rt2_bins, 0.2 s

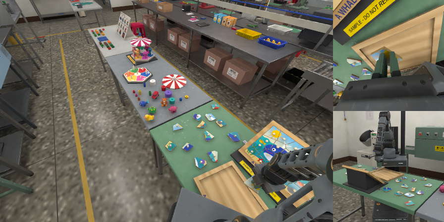R 322 -105 127, -1 -1 -100, -85 -53 1, 11. Base. Camera 13 197 775, 63 26 -74, 38 -92 0

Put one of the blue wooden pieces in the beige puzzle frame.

0 147 157 113 129 128 120 254 128 128 128
